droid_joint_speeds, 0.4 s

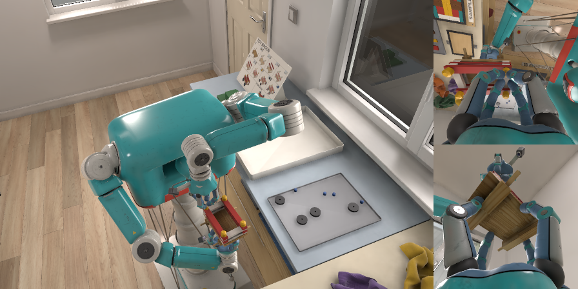R joints 43 1 -65 58 39 104 118, 384 0 303, -1 0 100, 100 0 1, 93, tips 0 -53 123, 39 0 123, 0 53 123, -41 0 124. L joints 116 27 -72 95 -64 91 -40, 327 -32 386, 1 1 -100, -70 -71 -1, 8, tips 0 11 123, 11 0 123, 0 -11 123, -13 0 123. Torso joints 474. Base. Camera 919 -254 1203, -66 31 -68, 48 88 -6

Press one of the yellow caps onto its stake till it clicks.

[0.00, 0.00, 0.00, 0.00, 0.00, 0.00, 0.00, 0.38, 0.000, 0.000, 0.000, 0.000, 0.000, 0.000, 0.000, 0.002, 0.000, 0.000, 0.000, 0.000, -0.03, -0.01, -0.02, 0.05, -0.04, -0.05, 0.03, 1.00, 0.000, -0.014, 0.000, -0.013, 0.000, 0.002, 0.000, 0.012, 0.001, 0.013, 0.000, 0.001, 0.000, 0.000, 0.000, 0.000]
